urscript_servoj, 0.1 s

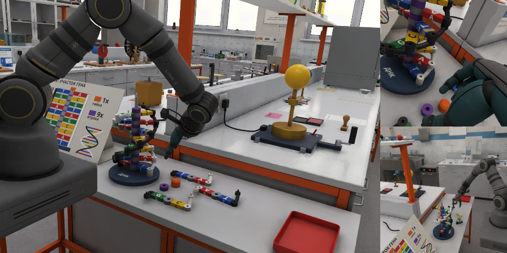R joints 45 34 2 106 49 61 -95, 404 -143 151, -20 37 -91, 88 47 0, 24, tips 13 14 104, 13 65 106, 6 37 61. Torso joints 573. Base. Camera -341 -646 487, 83 49 -27, 52 -85 7
servoj([0.7799, 0.5930, 0.0382, 1.8455, 0.8560, 1.0645, -1.6621])
rq_move(178)
set_thumb([0.013, 0.014, 0.104])
set_index([0.013, 0.065, 0.106])
set_middle([0.006, 0.037, 0.061])
set_torso([0.573])
set_base([0.000, 0.000, 0.0000])

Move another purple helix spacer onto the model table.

servoj([0.6953, 0.4152, 0.0692, 1.7955, 0.7678, 1.2280, -1.4805])
rq_move(179)
set_middle([0.006, 0.036, 0.063])
set_base([0.000, 0.000, 0.0001])
